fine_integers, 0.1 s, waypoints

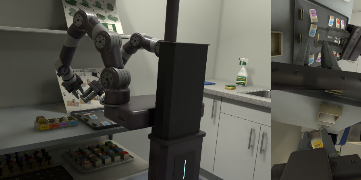R 483 136 134, 10 77 -63, -93 -15 -33, 30. L 461 176 169, 35 -58 -73, -9 -80 60, 28. Base. Camera -887 774 475, 79 -58 -18, -58 -81 5
48260,13647,13427,-18676,13506,5324,2982,46146,17619,16854,24489,441,4867,2754,0,0,0

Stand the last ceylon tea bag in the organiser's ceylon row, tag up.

48350,13622,13447,-18680,13522,5341,2771,46681,16991,16254,24504,473,5100,0,-1,-11,-5
